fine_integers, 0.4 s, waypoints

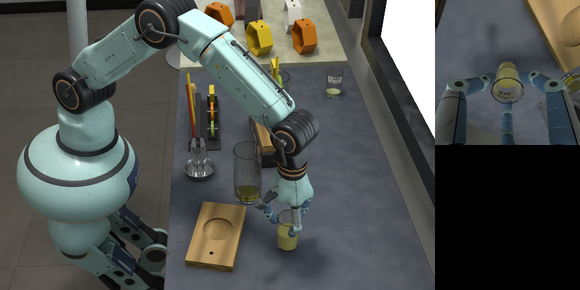R 456 -349 94, 0 -1 -100, -14 99 -1, 45, tips 0 -30 146, 26 15 146, -27 15 146. Base. Camera 306 -1176 997, 0 78 -63, 100 -3 -4
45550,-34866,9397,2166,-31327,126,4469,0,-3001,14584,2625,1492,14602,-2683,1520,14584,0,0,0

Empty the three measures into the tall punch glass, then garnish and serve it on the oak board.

42798,-29944,14372,2152,-31258,3244,2923,0,-1632,14082,875,538,13851,-912,559,13868,-49,-9,-3
